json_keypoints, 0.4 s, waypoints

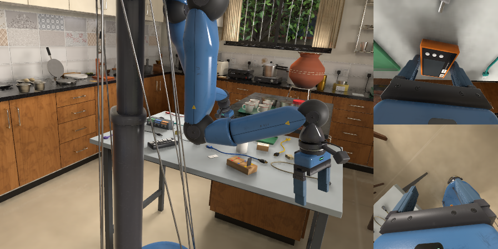R 361 -422 164, 15 -9 -98, -93 -36 -11, 94. L 514 589 21, 32 19 -93, -54 84 -1, 76. Base. Camera -157 -1014 556, 23 93 -30, 97 -23 6
{"right": {"points": [342.8, -411.2, 282.0, 413.3, -401.5, 169.8, 307.8, -442.9, 157.8]}, "left": {"points": [476.1, 565.6, 132.1, 488.2, 629.4, 20.4, 539.8, 548.6, 21.0]}, "base": [0.0, 0.0, 0.000]}

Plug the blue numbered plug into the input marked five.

{"right": {"points": [342.5, -411.4, 282.0, 413.2, -401.5, 170.0, 307.8, -442.9, 157.7]}, "left": {"points": [476.5, 564.8, 132.0, 492.7, 622.6, 20.7, 535.5, 555.5, 20.5]}, "base": [0.3, -0.1, -0.001]}
